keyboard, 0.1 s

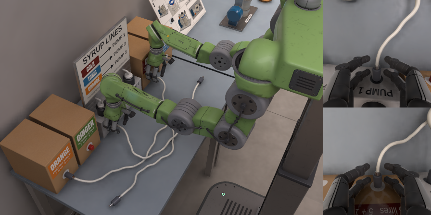R -27 1144 1257, -2 100 -3, -47 -3 -88, 31, tips 19 -24 147, 18 24 146, -18 24 147, -18 -23 146. L -185 1144 952, -1 100 8, -48 7 -87, 31, tips 18 24 146, 18 -24 146, -18 -24 146, -18 24 147. Base. Camera 1198, 0 74 68, 100 0 0

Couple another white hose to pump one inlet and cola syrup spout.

R> d2 r4 s1 e1 thumb 0 -3 0 index 0 3 0 middle 0 3 0 ring 0 -3 0 L> d2 r5 s2 thumb 0 3 0 index 0 -2 0 middle 0 -3 0 ring 0 3 0
